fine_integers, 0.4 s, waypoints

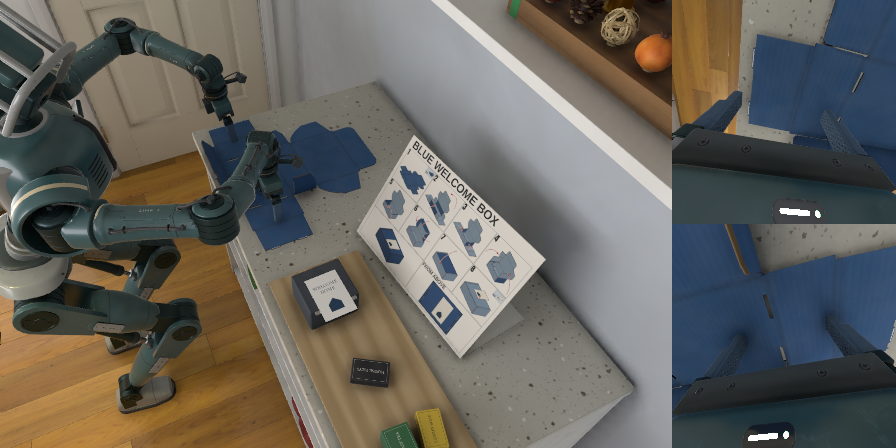R 503 -118 15, 0 0 -100, 2 -100 0, 110. L 483 199 42, 10 0 -99, 1 -100 0, 110. Base. Camera 268 -1087 1093, 26 59 -77, 91 -41 0
50264,-11761,1477,-31411,-305,-76,10952,48279,19934,4203,-31358,-93,-1584,11000,0,0,0

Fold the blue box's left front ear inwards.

50341,-11800,319,-31493,-253,-105,11000,40681,24960,3502,-31048,-102,-4278,11000,2,-6,-2
